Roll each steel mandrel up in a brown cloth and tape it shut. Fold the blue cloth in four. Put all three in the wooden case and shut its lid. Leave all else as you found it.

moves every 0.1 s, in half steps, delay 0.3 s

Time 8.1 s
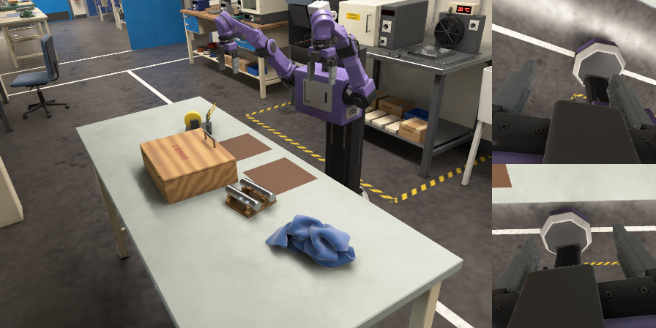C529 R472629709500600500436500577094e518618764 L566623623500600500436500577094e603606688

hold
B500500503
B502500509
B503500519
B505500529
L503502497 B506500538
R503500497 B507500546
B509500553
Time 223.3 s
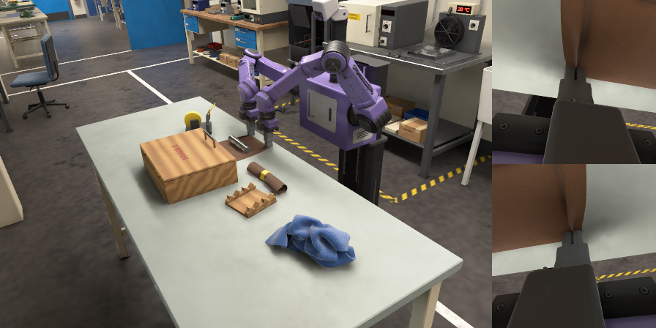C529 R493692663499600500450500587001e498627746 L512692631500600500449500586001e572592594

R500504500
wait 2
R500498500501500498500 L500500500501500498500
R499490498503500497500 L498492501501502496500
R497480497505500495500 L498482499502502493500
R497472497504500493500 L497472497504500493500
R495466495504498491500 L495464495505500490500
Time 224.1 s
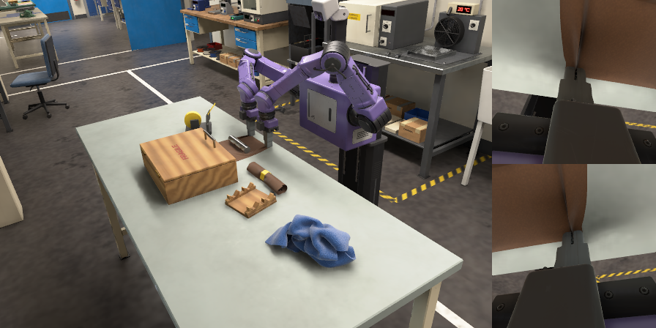C529 R493692662501600500450500586001e498626745 L512692631501600500449500586001e572593594

R490460495505498490500 L490460495505500490500
R485456490507500490500 L486458494507500488500
R482456488509500487500 L481456491507500488500
R479458485508500485500 L477458486508500485500
R474460482508500485500e491480461 L472458483508500485500
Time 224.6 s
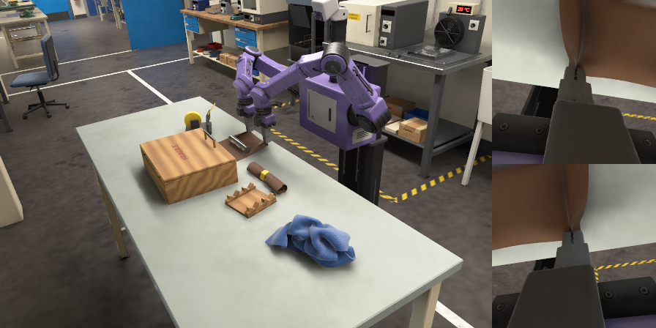C529 R492685661507600504449500586001e498622742 L510685630507600504450500586001e572593590

R470462482508500485500 L470464482508500485500
R467468480508500485500 L465468481508500485500
R465474479508500485500 L465476481508500485500
R465480479508500485500 L465480479508500485500
R464484477509500487500 L465486479508500485500
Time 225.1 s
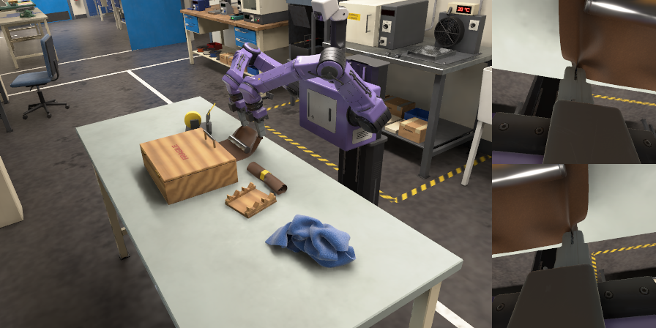C529 R486676658518598510449500586001e496617733 L504676627518598510450500586001e567597587

R465490479509500487500 L463490479508500485500
R465494479509500487500 L463494481510500485500
R465500479508500485500 L465500481508500485500
R467504480508500485500e484510444 L468504482508500485500
R470508482508500485500 L470508482509500487500
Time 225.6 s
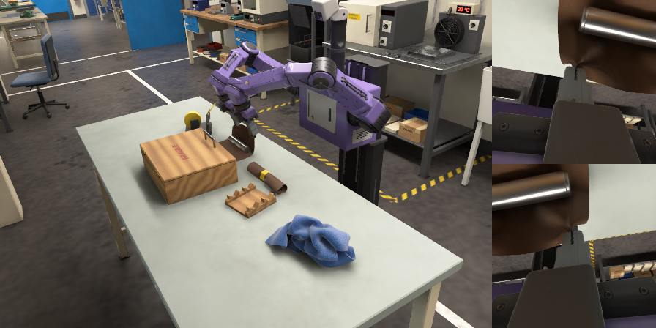C529 R478673653529594517450500586001e494614722 L496673622529594516450501586001e558606587

R472510483 L473510485
R475512486 L475512486503500495500
R480512487 L480514489
R483514490 L483514490
R485512492 L485512492
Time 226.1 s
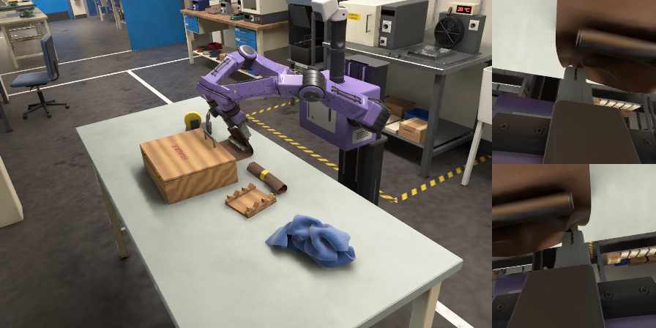C529 R472674649537590521450500586001e491616711 L490674619537590521450500587001e551616588

R490512493 L488512493
R492508494 L492510494
R495506497
R498504499 L498504499
hold
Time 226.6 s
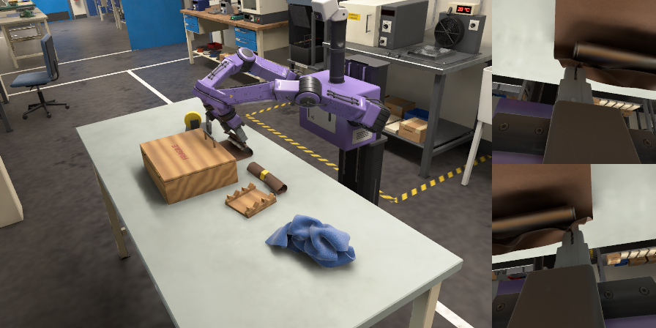C529 R469677647537590521450500586001e490618708 L487677617538590521450501587001e548620589

hold
hold
R499502498 L499500498501500502500
R498504499501500502500 L497502497
R493506496499500502500 L493504496499500504500
R490508495 L490508495497500505500
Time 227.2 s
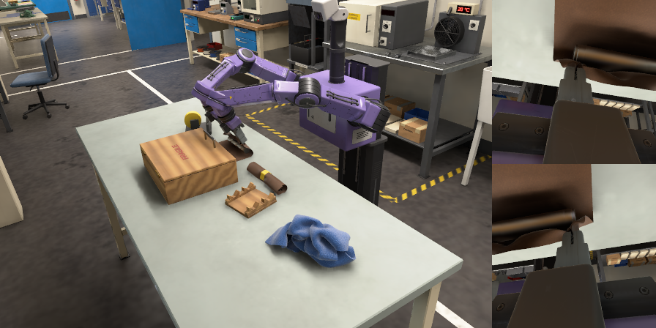C529 R468677647537591521449500586001e490618708 L486678617537590521450500587001e548621589

R490508495497500505500 L490508495497498505500
R490508495497500505510 L490506493497500505510
R491506496496500507506 L491506492497500505506
R488506495496500507500 L491506492496500507500
R488506495496500507500 L491506492496500507500
